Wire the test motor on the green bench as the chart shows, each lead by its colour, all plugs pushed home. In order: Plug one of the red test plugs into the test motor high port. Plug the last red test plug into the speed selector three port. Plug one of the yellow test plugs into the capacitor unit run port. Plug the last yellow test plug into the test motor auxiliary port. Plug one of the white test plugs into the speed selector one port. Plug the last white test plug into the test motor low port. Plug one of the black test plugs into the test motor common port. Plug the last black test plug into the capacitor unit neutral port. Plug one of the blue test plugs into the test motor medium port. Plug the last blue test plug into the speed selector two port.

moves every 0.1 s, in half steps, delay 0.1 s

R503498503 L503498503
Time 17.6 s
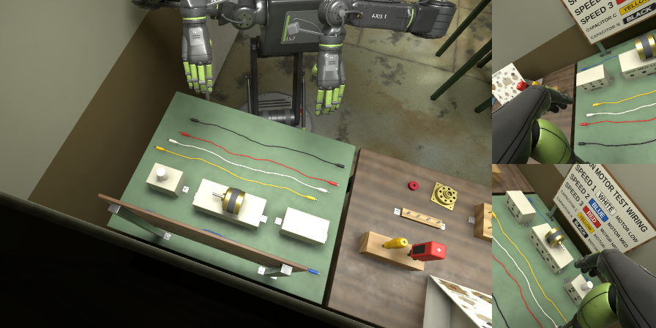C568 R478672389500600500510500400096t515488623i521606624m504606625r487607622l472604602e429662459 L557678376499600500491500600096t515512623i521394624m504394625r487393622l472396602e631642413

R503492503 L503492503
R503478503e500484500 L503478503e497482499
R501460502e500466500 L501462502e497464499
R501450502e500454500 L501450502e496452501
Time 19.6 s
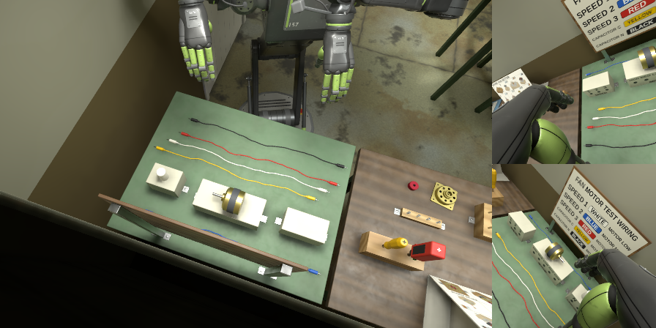C568 R482657387513599498509497400096t515488623i521606624m504606625r487607622l472604602e428649458 L557662376499600500491500600096t515512623i521394624m504394625r487393622l472396602e631626413

R544496487498504452500
R549490487498506446500
R552482486499504437500
R555472487503504429500
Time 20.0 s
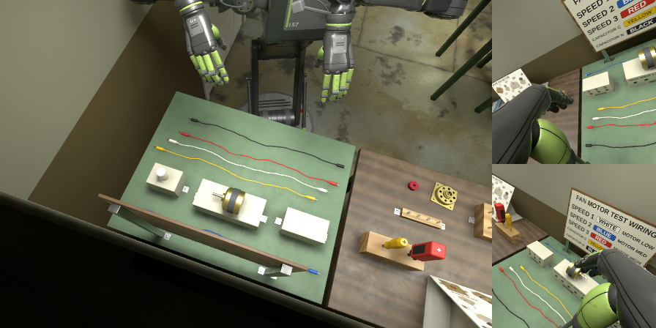C568 R494655383553584496503493400096t515488623i521606624m504606625r487607622l472604602e426659457 L557662376499600500491500600096t515512623i521394624m504394625r487393622l472396602e631626413

R555462487507504421500
R549452489510504414500
R541442490515504408500e502574487
R530432490519500402500e506580481
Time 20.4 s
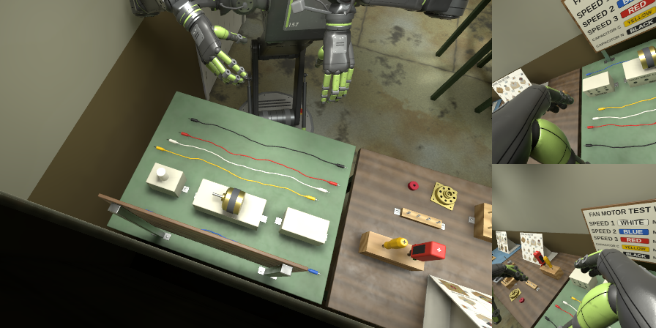C568 R505645381589545498498499400096t515488623i521606624m504606625r487607622l472604602e426667456 L557662376499600500491500600096t515512623i521394624m504394625r487393622l472396602e631626413

R515422488524496397500
R497422486529494393500
R480424484533490387500
R459432480536484384500e529584473
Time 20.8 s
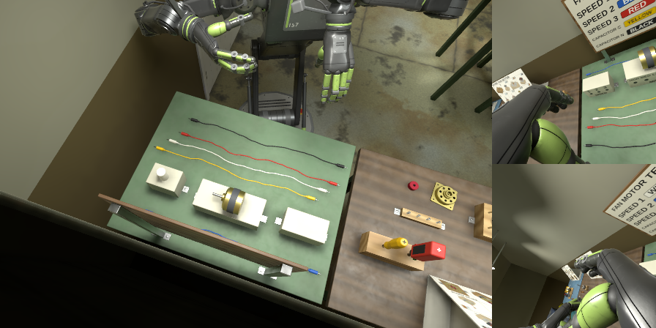C568 R506624377591459503511519402096t515488623i521606624m504606625r487607622l472604602e429686451 L557662376499600500491500600096t515512623i521394624m504394625r487393622l472396602e631626413

R441446472540478383500e536584469
R430464463542474382500e538580470
R423486455544470381500
R421510449543466379500
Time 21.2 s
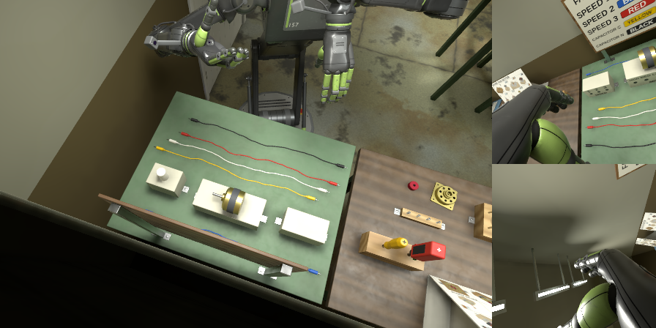C568 R492614370538408495543523413096t515488623i521606624m504606625r487607622l472604602e434699446 L557662376499600500491500600096t515512623i521394624m504394625r487393622l472396602e631626413

R427538443541464380500e556570466
R440562438540462383500e560564466
R461582437539462385500e562558466
R482600436539462387500e566552464
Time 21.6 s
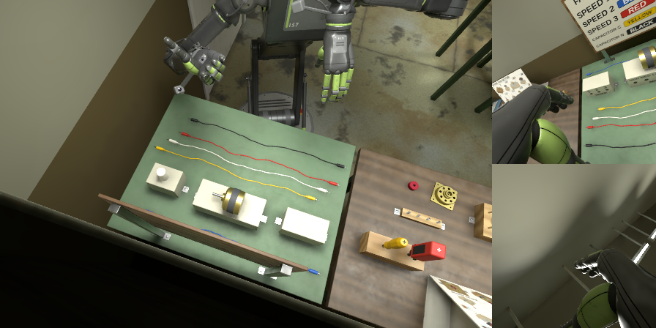C568 R473627354452422460575487436096t515488623i521606624m504606625r487607622l472604602e449716437 L557662376499600500491500600096t515512623i521394624m504394625r487393622l472396602e631626413

R505612441540464389500e567546466
R529618448539466393500e567538468
R553622456539468400500e564532471
R572630463543468405500e557526476
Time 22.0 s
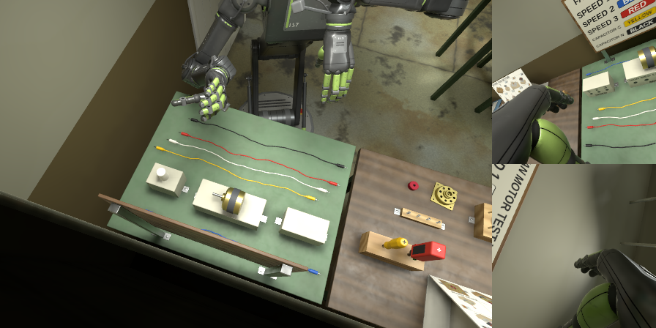C568 R478655341430489430564447445096t515488623i521606624m504606625r487607622l472604602e463725430 L557662376499600500491500600096t515512623i521394624m504394625r487393622l472396602e631626413

R580634474548474412500e545518482
R571640486553484427500e532512489
R544646498556500449500e521512499
R510652509558514472500e514514510
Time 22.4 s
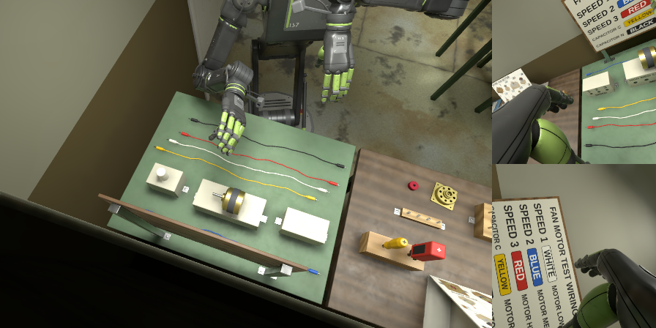C568 R492683336447545428542440432096t515488623i521606624m504606625r487607622l472604602e470728428 L557662376499600500491500600096t515512623i521394624m504394625r487393622l472396602e631626413

R484646522557522487500e508514516
R473632533552524497500e506514517
R473616539547524503500e506512517
R479598543541520503500e505510513
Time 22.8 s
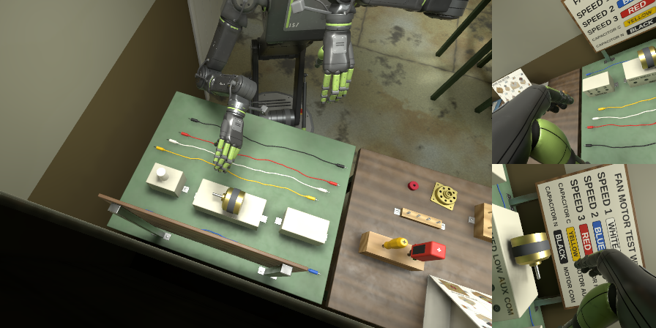C568 R487718344442574465522473406096t515488623i521606624m504606625r487607622l472604602e472732432 L557662376500600500491500600096t515512623i521394624m504394625r487393622l472396602e631626413

R483580542537518502500e504508511
R486564539530514502500
R490546533524512502500
R494532525518508502500
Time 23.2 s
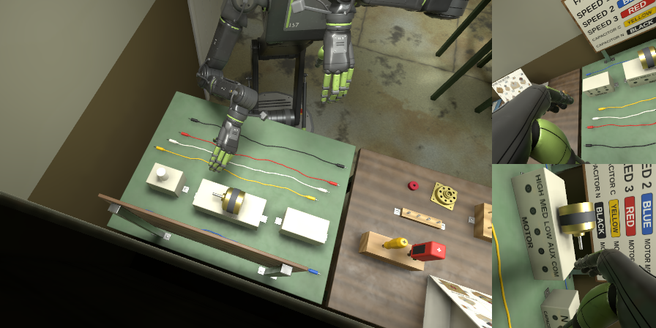C568 R484733352438578489512495401096t515488623i521606624m504606625r487607622l472604602e472734435 L557662376499600500491500600096t515512623i521394624m504394625r487393622l472396602e631626413

R497518516511506502500
R501506508
R501500504
hold
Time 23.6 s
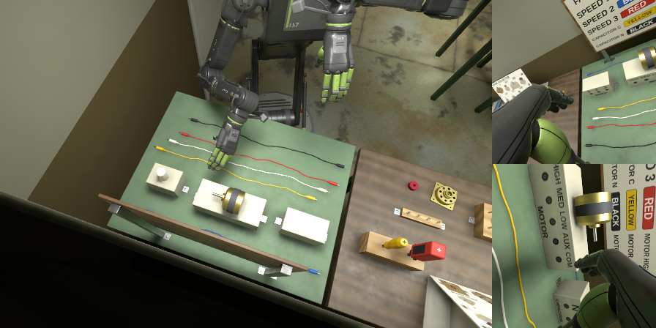C568 R483736355437578495509501400096t515488623i521606624m504606625r487607622l472604602e473734435 L557662376499600500491500600096t515512623i521394624m504394625r487393622l472396602e631626413

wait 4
R503494503
hold
hold
hold
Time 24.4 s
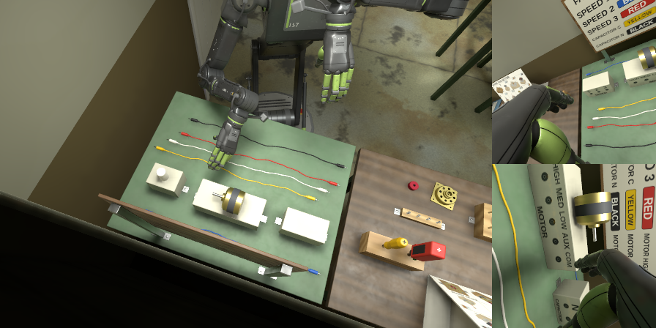C568 R483736355437578495509500400096t515488623i521606624m504606625r487607622l472604602e473734435 L557662376499600500491500600096t515512623i521394624m504394625r487393622l472396602e631626413

B501501495
B502503483
B505505467
B507507453
B509508441
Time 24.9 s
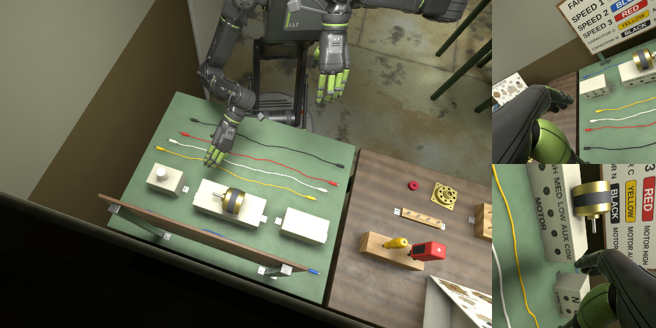C568 R476735359437578499502500400096t515488623i521606624m504606625r487607622l472604602e471734441 L552662375499600500498500600096t515512623i521394624m504394625r487393622l472396602e627626405

B510509433
B510510430
B510510430
B509509436
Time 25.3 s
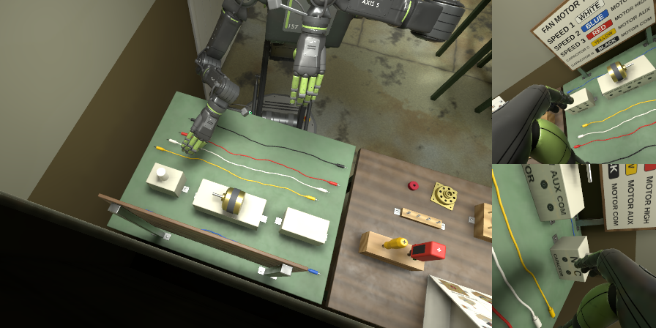C568 R460736371438578510485501401096t515488623i521606624m504606625r487607622l472604602e469734452 L537662374499600500515500599096t515512623i521394624m504394625r487393622l472396602e618626393

R502496503 B508508446
B506507458
B504504473
hold
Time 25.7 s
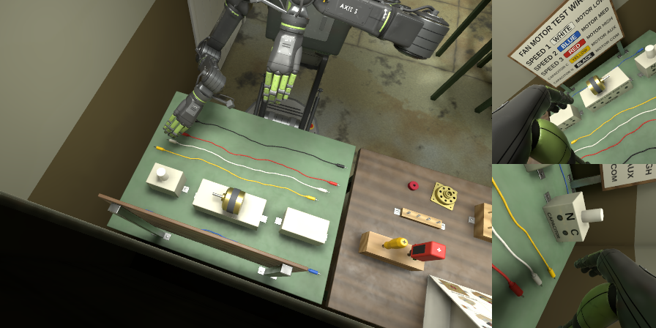C568 R446736386441578520468500405096t515488623i521606624m504606625r487607622l472604602e469734465 L523662376500600500532500595096t515512623i521394624m504394625r487393622l472396602e604626380

hold
hold
hold
hold
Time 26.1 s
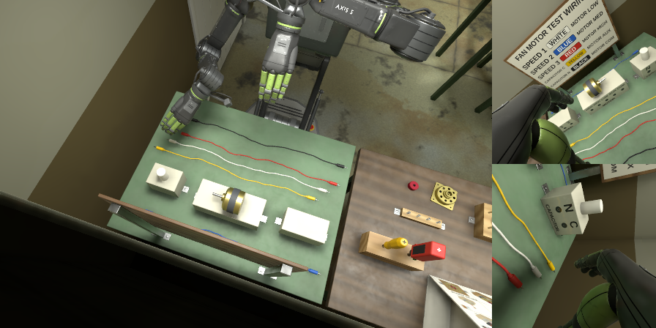C568 R445735387441578521467500406096t515488623i521606624m504606625r487607622l472604602e469734465 L522662376500600500533500595096t515512623i521394624m504394625r487393622l472396602e604626380

hold
E510500
L503498503 E535499
E566497
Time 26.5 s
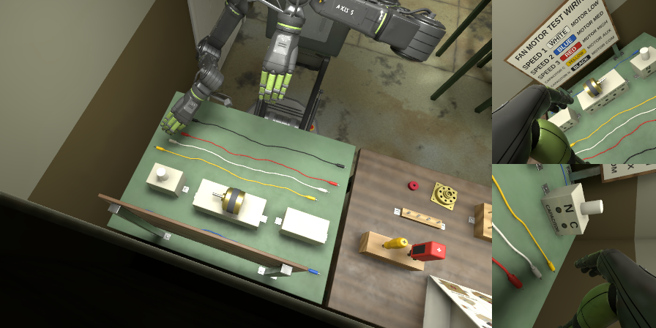C568 R445736387441578521467500405096t515488623i521606624m504606625r487607622l472604602e469734465 L522662376499600500532500595096t515512623i521394624m504394625r487393622l472396602e604626380

E586496
E586496
E563497
hold
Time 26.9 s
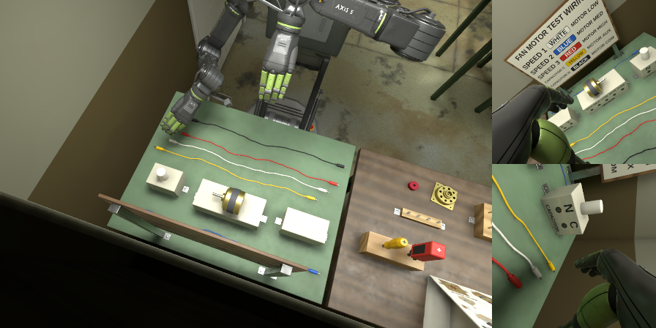C568 R445735387441578521467500405096t515488623i521606624m504606625r487607622l472604602e469734465 L522662376500600500533500595096t515512623i521394624m504394625r487393622l472396602e604626380

hold
hold
hold
hold
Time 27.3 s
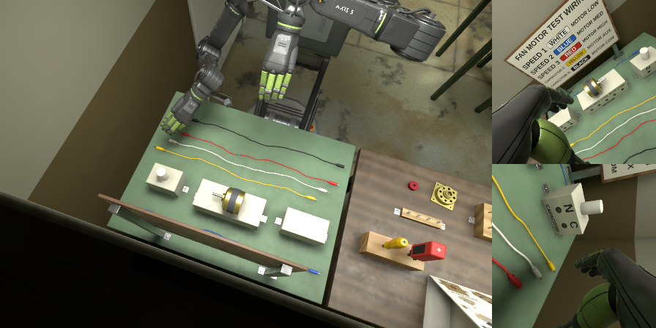C568 R445736387441578521467500405096t515488623i521606624m504606625r487607622l472604602e469734465 L522662376500600500532500595096t515512623i521394624m504394625r487393622l472396602e604626380

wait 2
Lm500503500
Li498500500m500520498r500513502l500503502
Li496500500m500547483r500540494l502524507
Li495500500m502555459r502561468l506556494
Lm502538455r503549450l507560465
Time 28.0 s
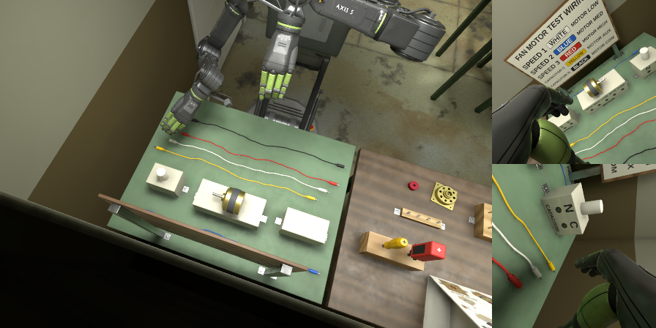C568 R445736387441578521467500405096t515488623i521606624m504606625r487607622l472604602e469734465 L522662376500600500532500595084t515512623i518395624m504432615r487424620l473413609e604626380

Li498500500m502514469r502522455l504536454
Ll501507468
Lm500500496l500499487
Lr500500498
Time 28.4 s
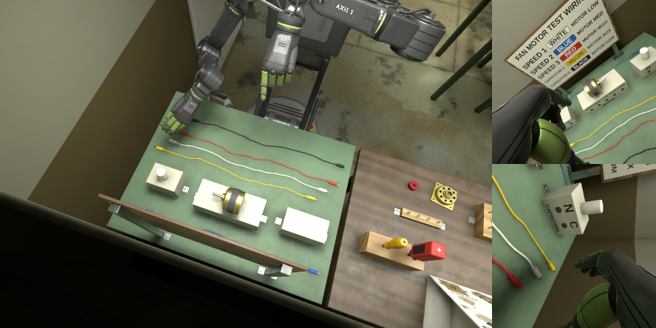C568 R445735387441578521467500406096t515488623i521606624m504606625r487607622l472604602e469734465 L522662376500600500532500595071t515512623i515395624m506457576r490460569l478462565e604626380

Rm500497500 Lr500500498l501500498
Ri498500500m500480498r500487501l500497502 Ll501500498
Ri496500500m500453483r500460494l502476507
Ri495500500m502445459r502440468l506444494 Ll500500499
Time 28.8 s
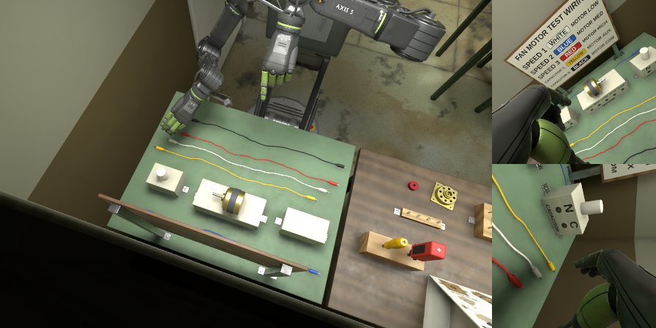C568 R445736387441578521467500406096t515488623i521606624m504599625r488603622l472604603e469734465 L522662376500600500532500595072t515512623i515394624m506456574r490460566l479461561e604626380

Rm503462455r503451451l507440465
Ri498500500m502486469r503477455l504464454
Rl501493468
Rm500500496r500500492l500501487
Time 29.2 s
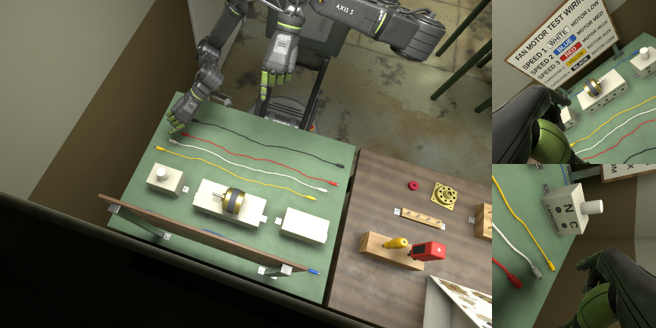C568 R445735387441578521467500406072t515488623i516605624m506544577r490540571l478537568e469734465 L522662376500600500533500595072t515512623i515394624m506456574r490460566l479461560e604626380

Rr500501497l501501495
hold
Rr500500499 L505502496500502500500
L506508487497504499500e504518488
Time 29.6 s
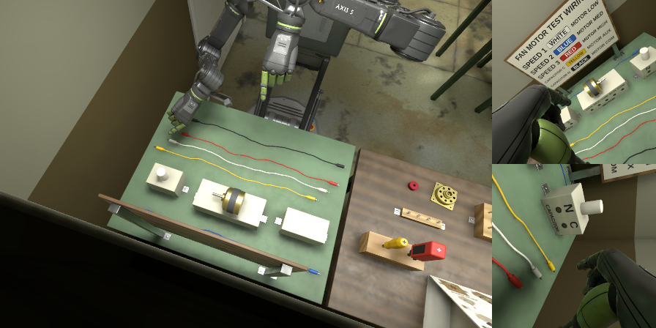C568 R445736387441578521467500405072t515488623i515606624m506544574r490541566l479539560e469734465 L522662376500600500533500595072t515512623i515394624m506456574r490460566l479461560e604626379

L510516478497504499500e504530482
L511524471497506499500e509542476
L515530463497508499500e511554471
L519538456495508497500e515562470
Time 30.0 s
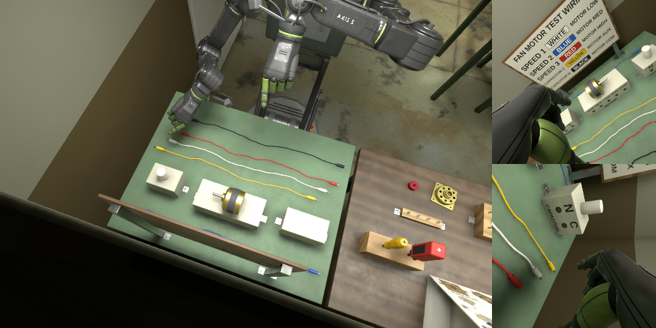C568 R445736387441578521467500405072t515488623i515606624m506544574r490540566l479539560e469734465 L523666371501600499537501593072t515512623i515394624m506456574r490460566l479461560e606635375

L523546450494508496500e519574468
L528556444494506496500e520584470
L536564442492506494500e527590474
L544570441491506492500e531598479
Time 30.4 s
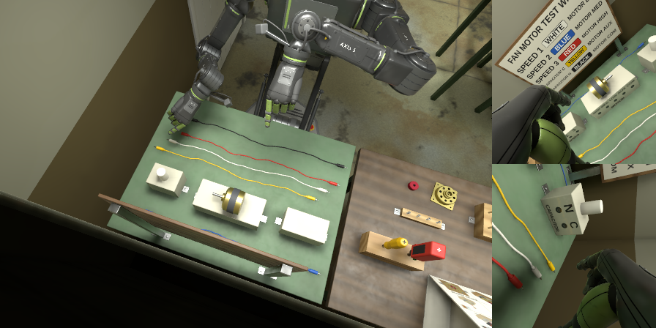C568 R445736387441578521467500405072t515488623i515606624m506544574r490540566l479539560e469734465 L528677359504600495541503591072t515512623i515394624m506456574r490460566l479461560e611652368

L552576441491504490500e535602486
Re499500498 L559582443490500489500e538604494
L566588446489498485500e543604503
L575590452490498482500e542602511
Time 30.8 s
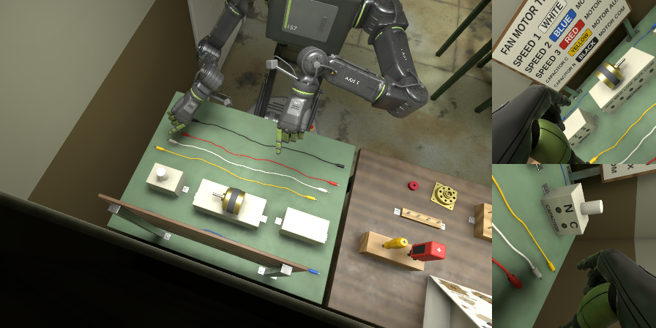C568 R446736387441578521467500406072t515488623i515606624m506544574r490540566l479539560e469734465 L539694345511599488544506590072t515512623i515394624m506456574r490460566l479461560e619674367

L582588460489496480500e549600520
L588586467491494478500e547592527
L591584476492494475500e549584532
L592578484491494473500e548576537
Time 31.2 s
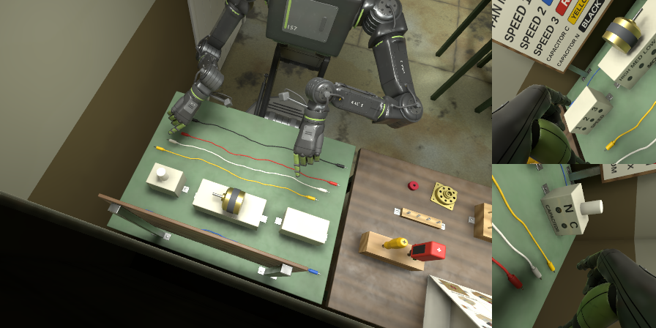C568 R446735387441578521467500405072t515488623i515606624m506544574r490540566l479539560e469734465 L555711337524595482542507590072t515512623i515394624m506456574r490460566l479461560e627689370

L590570491491494473500e545568540
L587562496494494475500e540558539
L581552503496496476500e538548538
L571542506496496476500e533538535
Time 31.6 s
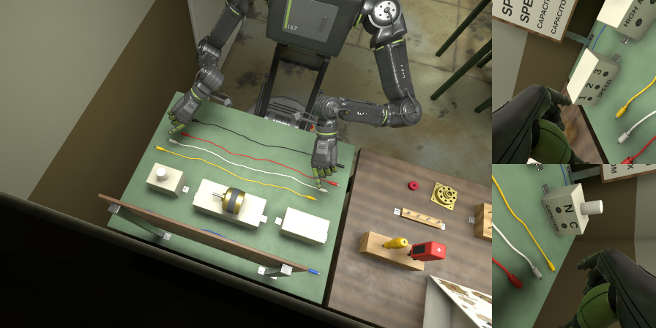C568 R446735387441578521467500405072t515488623i515606624m506544574r490540566l479539560e469734465 L575727334542588478539504592072t515512623i515394624m506456574r490460566l479461560e637704378

L561532507497496478500e527528529
L549526507497496484500e521522525
L538520506498498488500e517516520
L523510507499498492500e508510512
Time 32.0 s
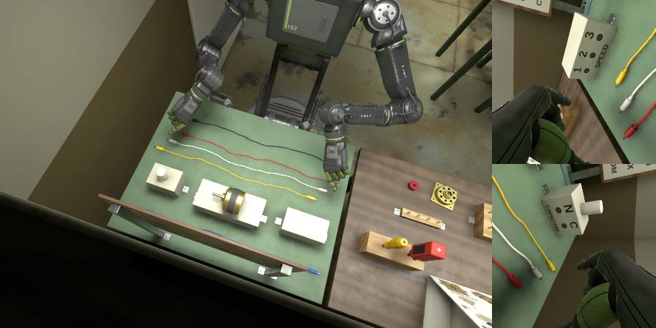C568 R446735387441578521467500405072t515488623i515606624m506544574r490540566l479539560e469734465 L589734335555580477537501593072t515512623i515394624m506456574r490460566l479461560e644711385

L512502504
L503498503499500498500
hold
hold
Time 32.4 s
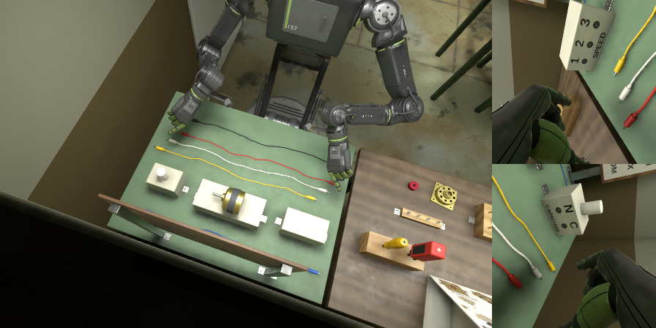C568 R446735387441578521467500405072t515488623i515606624m506544574r490540566l479539560e469734465 L592736335559578477536500593072t515512623i515394624m506456574r490460566l479461560e645712387

hold
hold
hold
L501496502
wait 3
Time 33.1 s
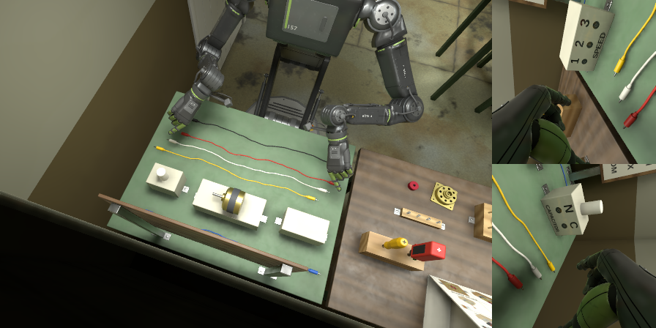C568 R446735387441578521467500405072t515488623i515606624m506544574r490540566l479539560e469734465 L592736335559578477536500593072t515512623i515394624m506456574r490460566l479461560e645712387

R501500502t500511502i500489502 Lt500489502i500511502
R501500502499500498500 L501500502501500502500
R501502502499500496500t500513501i500487500 L501502502501500504500t500487501i500513500
R503504501498500494500t500509496i500489492 L501504502502500506500t500491496i500511492
R502506499498498494500t500509492i500489487 L501504502502500506500t500491492i500511487
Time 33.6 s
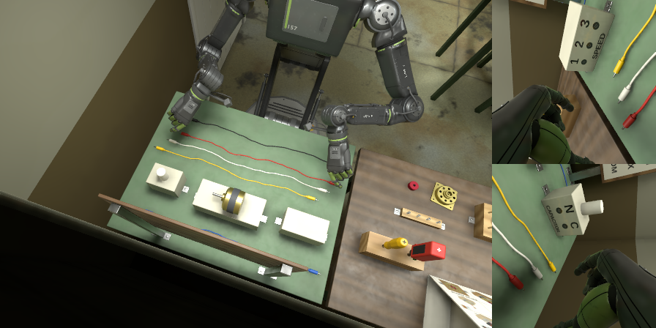C568 R446736387443579520467501405048t515503624i515588624m506544574r490540566l479539560e469734465 L592736335557579478536500593047t515497624i515412624m506456574r490460566l479461560e646712387

R502506499496498495500t500510486i501489484 L501506502502500506500t500490486i501511484
R502506499496500495500t501510486i501490490 L501506502500500506500t501490486i501510490
R502508499498500494500t501512489i501490495 L501506502500500506500t501488489i501510495
R502510499498500494500t501512495i501491499 L501510502503500508500t501488495i501509499
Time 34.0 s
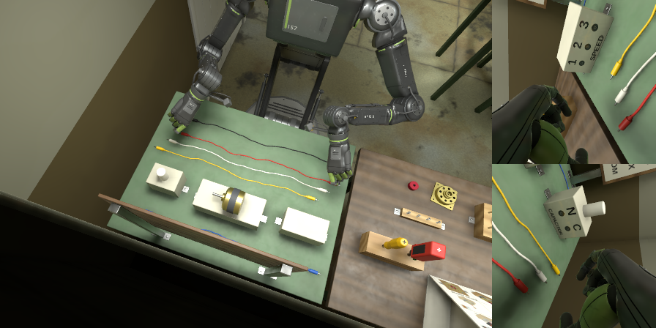C568 R446738386446582518468500405027t516517608i517574608m506544574r490540566l479539560e470735466 L592738335553582479536500593027t516483608i516426608m506456574r490460566l479461560e647713388

R503514501498500494500t501507498 L500514500503500508500t501493498
R503516501498500494500t500502500i500496500 L502514499502500506500t500498500i500504500
R503516501498498494500i500498500 L501514502502500506500i500502500
R502516499 L501516502
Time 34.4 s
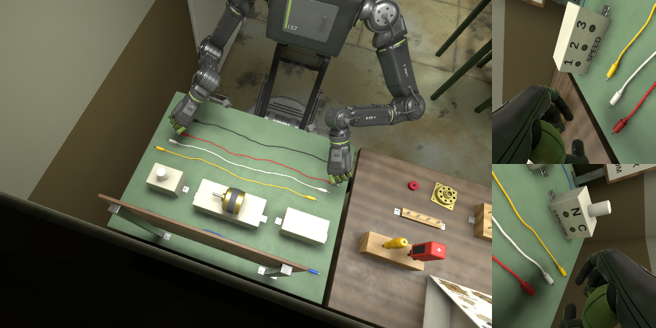C568 R447742386449584518468500405017t517524607i517567608m506544574r490540566l479539560e471736467 L592741335550584480536500593017t517476607i517433608m506456574r490460566l479461560e648713390

R502516499497500497500t500503500 L501518502501500504500t500497500
R502516499497500497500t500502499i500498499l500500499 L501516502499502504500t500498499i500502499
R501518502499500496500t501505498i501495498m500500498r500500498l500500498 L503516501499500504500t501495498i501506498m500500498r500500498l500499498
R501516502t500501499i500499499m500500499r499500500l500500499 L503516501501500504500t500499499i500502499m501500500r501500500l501500500
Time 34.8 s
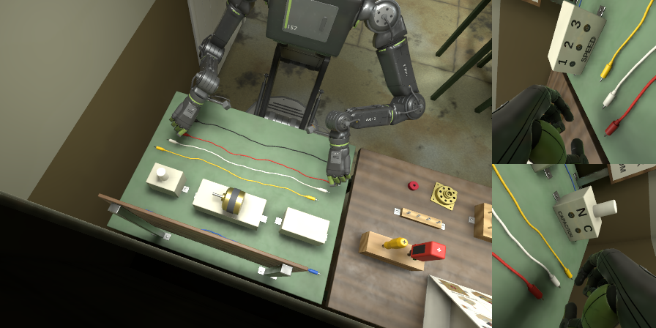C568 R447746386451586516469500405014t517525606i517566607m506544574r490540566l479539560e472737469 L592745335547586480537501593014t517475606i517434607m506457574r490460566l478461560e650714391

R501516502499500496500t501501501i500502501m500500501l500500501 L500516500501500504500t501499501i500498501m500500501r500500501
R503516501t500500501m500500501r500500501l500500501 L500516500t500500501r500500501l500500501
R503518501499498498500 L501518502501500504500
R503518501499498498500 L501518502
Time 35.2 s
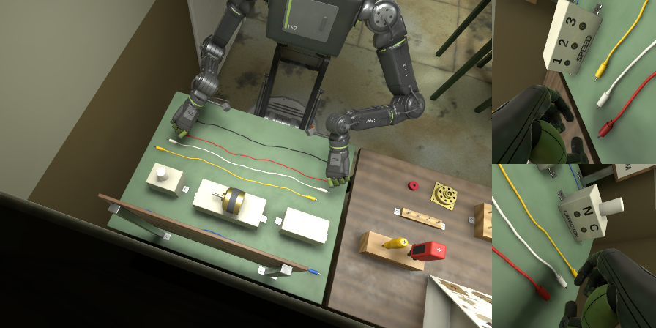C568 R447750386453587516469500405013t517527606i518566608m506544574r490540566l479539560e473737470 L592749335545587481537501593013t517473606i518433608m506457574r490460566l479461560e650716393

R500516500497500497500 L501516502501500504500
R500514500 L499514503
R501512502499500498500 L501512502
R501510502499500498500 L501510502501500502500
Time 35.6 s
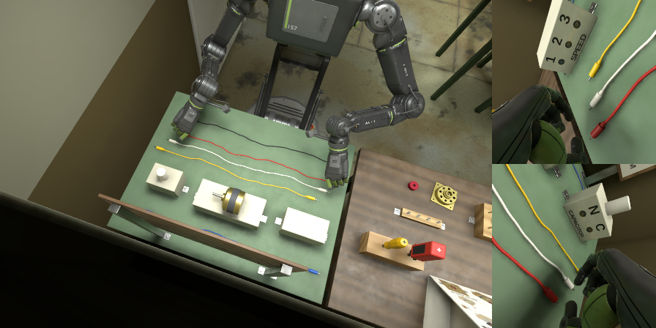C568 R448754385455588515469500405013t517527606i518567608m506544574r490540566l479539560e474738472 L592753335543588482537501593013t517473606i518433608m506457575r490460566l478461560e651717394

R501506502 L501506502
R501502502
hold
hold
hold
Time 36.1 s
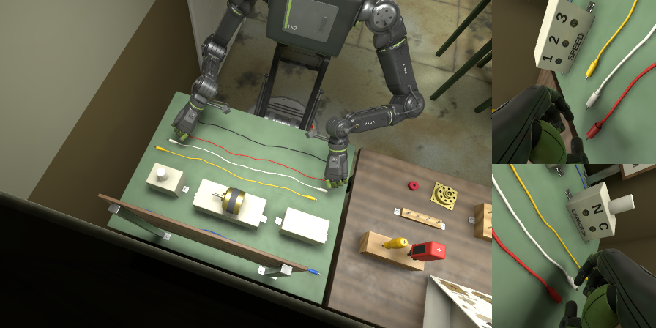C568 R448755385455588514469500405013t517527606i518567608m506544574r490540566l479539560e475739473 L592755335543589483537501593013t517473606i518433608m506457575r490460566l478461560e651717395

hold
R499498503
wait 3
R501516502 L501516504
R501534502 L502536506
R503542501 L503546509500498500500
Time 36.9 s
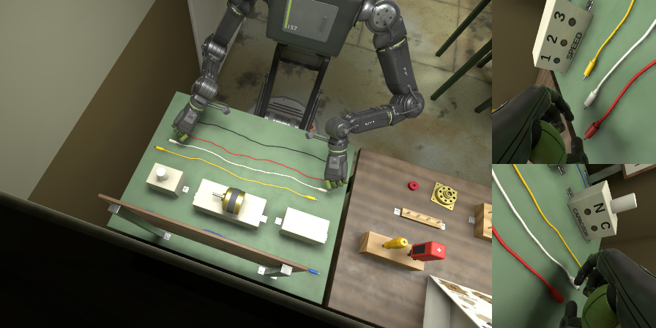C568 R448759385455588514469500405013t517527606i518567608m506544574r490540566l479539560e475739474 L592758335543589483537501593013t517473606i518433608m506457575r490460566l478461560e651718396

R503540501 L504542511
R501528502 L503530509
R501516502 L503516508
R501506502500498500500 L501506504
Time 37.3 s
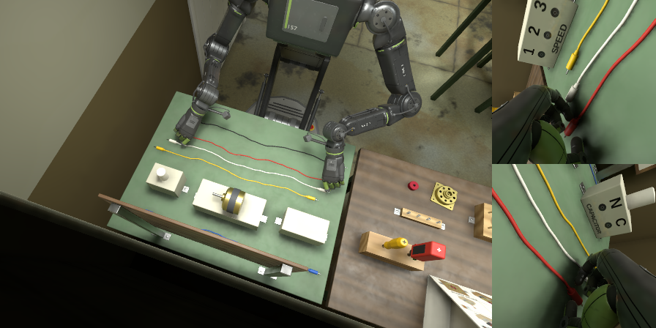C568 R448765385455588514469499405013t517527606i518566608m506544574r490540566l479539560e477740476 L592765337543589483536501593013t517473606i518433608m506457575r490460566l478461560e651720398

hold
L499502504500500500500
hold
hold
Ri499501501
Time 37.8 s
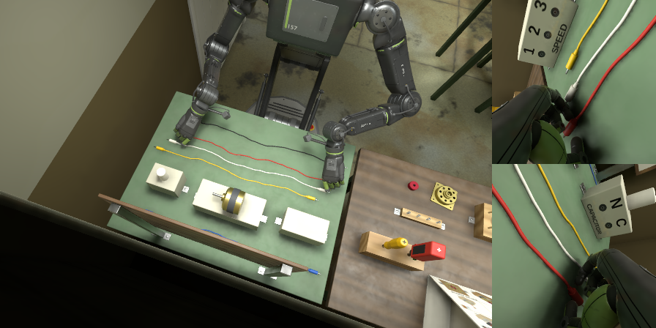C568 R448765385455588514470499405013t517527606i518566607m506544574r490540566l479539560e477740476 L592765337542589482536502593013t517473606i517433608m506457575r490460566l478461560e651721398

Rt500505500i500496500 L501502502t500495500i500505500
R503500501 L499500498
R505500503i501495500 L496500495
R505500503i501496501 L496500495i500505500
Rt500501500i500496501 L496498495i500504500
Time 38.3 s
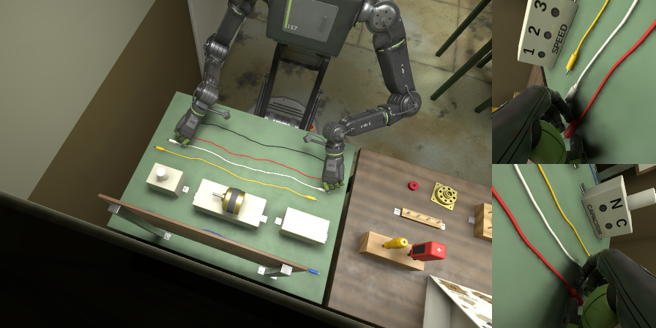C568 R448765385455588514470500405007t517532606i518563607m506544574r490540566l479539560e477740476 L592765336543589483536501593006t517468606i518437607m506457574r490460566l478461560e651721398

R503500501t500502500i500496500 Lt500499500i500504501
Rt500503500i500495500 Lt500497500i500504501
Rt501503500i501495500 Lt500496500i500505500
Rt501499500i500499500 Lt500501500i500501500
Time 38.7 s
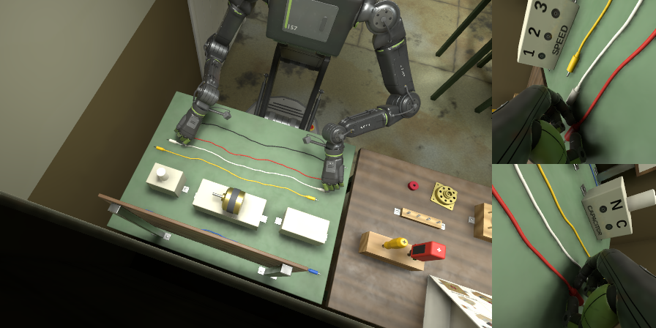C568 R448765385455588514470500405003t517534606i518559608m506544574r490540566l479539560e477740475 L592765335543589483536501593003t517467607i518442608m506457574r490460566l478461560e650721398

Rt501502498i501498498m500500499r500500499l500500499 Lt501499498i501503498m500500499r500500499l501500499
Rt501505497i501495497m500500497r500500497l500500497 Lt501495497i501505497m500500497r500500497l501500497
Rt501507496i501494497l501500497 Lt501492496i501507496
Rm500500497r500500497 Lt501495498i501504498m500500497r500500497l501500497
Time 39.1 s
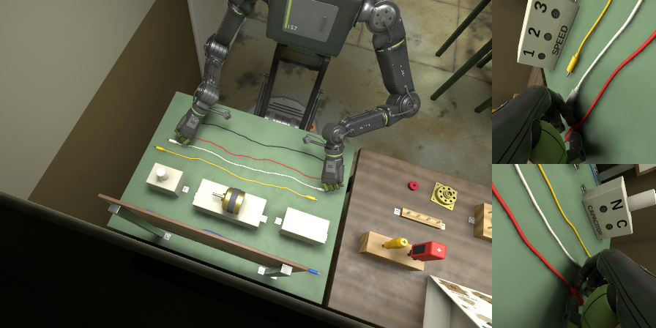C568 R448765385455588514470500405001t518534606i519557607m506544572r490540564l478539558e477740475 L592765335543589483536501593001t517466606i519443607m506457572r490460564l479461558e650721398

R503494501t501507497i501493497m500500497r500500497l501501498 L501496502t500498499i500502499m500500497r500500497
R506484498500496500500m500500497l501501498 L498484501500504500500m500500497l500500498e506490492
R513470494500492500500t500505498i501495498m500500497r500500497l500500498 L496468499500508500500m500500497r500500497l500500498e507484489
R520454489500490500500t500503499i501497499m500500497l500500498 L493454498500512500500t500497499i501504499m500500497r500499498l500499498e508480487
